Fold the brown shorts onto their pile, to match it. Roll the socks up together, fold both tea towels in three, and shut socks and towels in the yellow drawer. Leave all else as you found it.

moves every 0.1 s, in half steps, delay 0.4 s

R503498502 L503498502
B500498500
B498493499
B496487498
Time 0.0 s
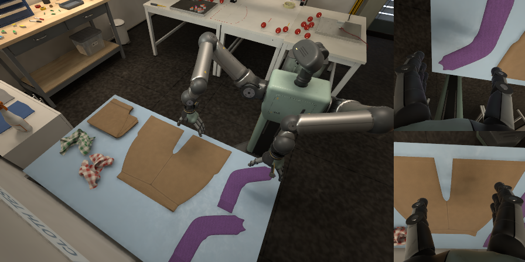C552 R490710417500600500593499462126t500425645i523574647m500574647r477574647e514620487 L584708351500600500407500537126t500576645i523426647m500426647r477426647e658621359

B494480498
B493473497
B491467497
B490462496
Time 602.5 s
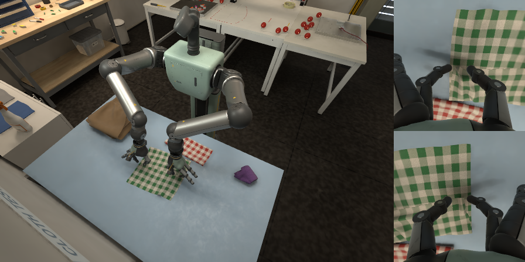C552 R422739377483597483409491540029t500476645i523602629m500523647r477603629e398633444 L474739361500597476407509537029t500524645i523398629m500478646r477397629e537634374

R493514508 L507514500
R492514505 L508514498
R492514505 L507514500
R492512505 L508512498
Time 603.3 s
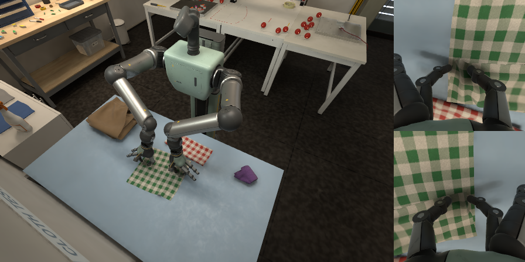C552 R423747381477596486410485542029t500476645i523602629m500523647r477603629e402637440 L476747364505596473408515535029t500524645i523398629m500478646r477397629e532638374

R479498511 L518498494
R479498511 L518500494
R477498512 L519498495
R477498512 L519498495
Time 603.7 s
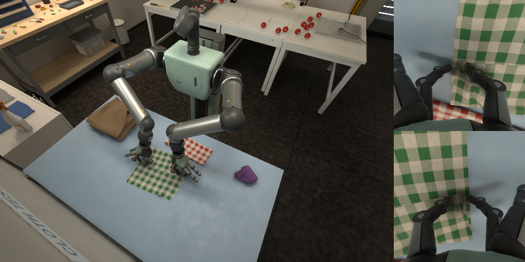C552 R419748382477596486410485542029t500476645i523602629m500523647r477603629e399636442 L479747363505596473408515535029t500524645i523398629m500478646r477397629e536638373

R477498512 L520498494
R479498511 L520498494e513496501
R478498513 L520498494
R479498511 L520498494
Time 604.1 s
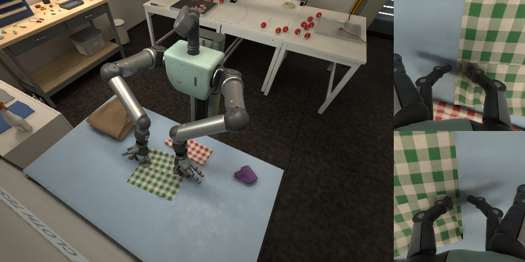C552 R415748384477596486410485542029t500476645i523602629m500523647r477603629e395636445 L483748361505596473408515535029t500524645i523398629m500478646r477397629e540638373

R489498507
L504498500
R501500503
hold
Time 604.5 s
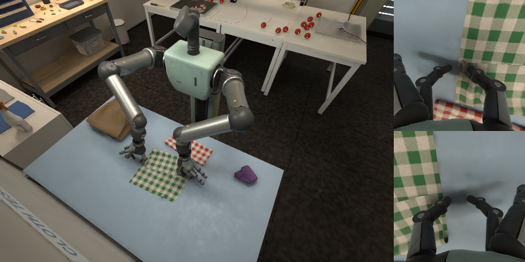C552 R409748387477596485410485542029t500476645i523602629m500523647r477603629e392635447 L488748359505596473408515535029t500524645i523398629m500478646r477397629e544637373

hold
R495480504 L504480500
R491464507 L511462497
R491462507 L511460497
R492470505499500497500 L507470497
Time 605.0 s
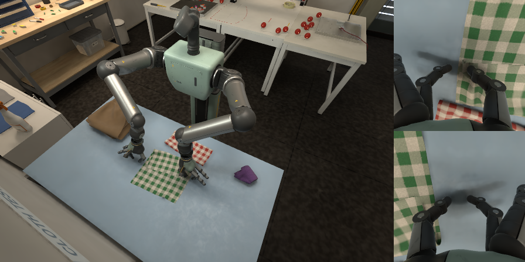C552 R409748387477596486410485542029t500476645i523602629m500523647r477603629e391635448 L489748359505596473408515535029t500524645i523398629m500478646r477397629e545637373

R493482496498498496500 L498482492502500504500
R494494487496498495500 L489494487503502507500
R497500477495500492500 L481498481502502508500
R498500468495500492500 L474500477502502508500
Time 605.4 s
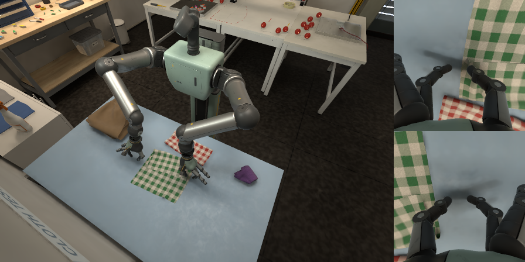C552 R407741388478596485410486542029t500476645i523602629m500523647r477603629e389631451 L491741358505596473408515535029t500524645i523398629m500478646r477397629e549634374

R498498461495498492500 L465500469502504508500
R501500452495498492500 L456500464502504508500
R502502443494498494500 L446500458502502508500
R502502434494498494500 L437502453502502508500e451508496
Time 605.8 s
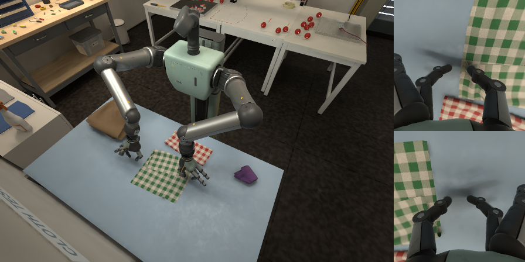C552 R406740382482597482409491541029t500476645i523602629m500523647r477603629e388632451 L487740354499597475407509537029t500524645i523398629m500478646r477397629e551635374

R506502424495498492500 L428502449502504508500
R508504421494500494500 L423500449500504507500
R510502433496500495500 L434502458500502507500
R507500453495500497500 L452500471
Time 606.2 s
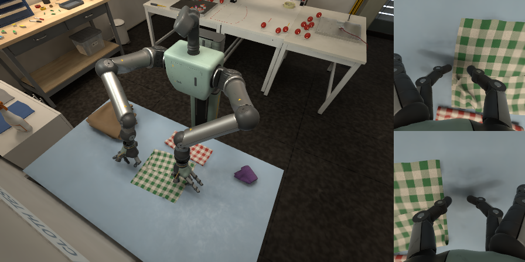C552 R407741372487597479409496540029t500476645i523602629m500523647r477603629e392636447 L477741346494597477408503538029t500524645i523398629m500478646r477397629e544637373

R504498477497500498500 L477498488
L491496499499500502500
hold
hold
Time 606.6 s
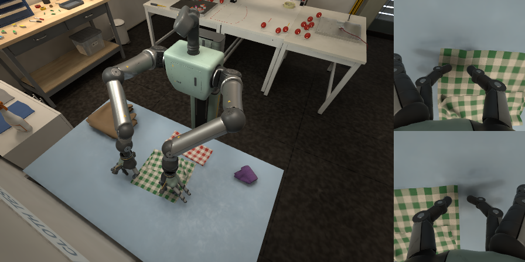C552 R408742356492597477408502540029t500476645i523602629m500523647r477603629e400642440 L462742335489597479409498540029t500524645i523398629m500478646r477397629e532640373

R508500502 L510502499500502500500
R516504500 L518504494
R523508500499502502500 L524508491500504500500
R525512501 L526514492499506502500
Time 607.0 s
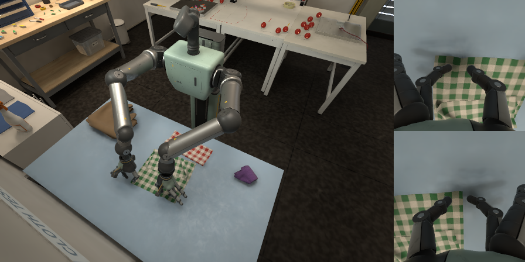C552 R409742354492597476408502540029t500476645i523602629m500523647r477603629e401642440 L460742334488597479409498541029t500524645i523398629m500478646r477397629e531640373

R521518501 L520520494
R513522498 L515522495
R505520499 L508520498
R502516501 L503514499
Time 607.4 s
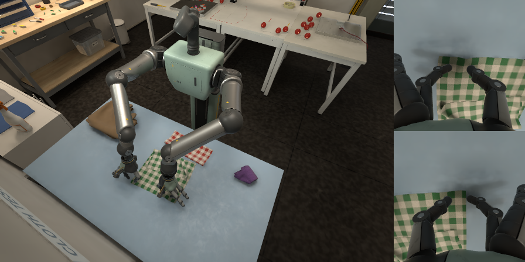C552 R412743353491597475409502541029t500476645i523602629m500523647r477603629e403643438 L464743332488597479410498543029t500524645i523398629m500478646r477397629e535641373

R501508503 L501506503
hold
hold
hold
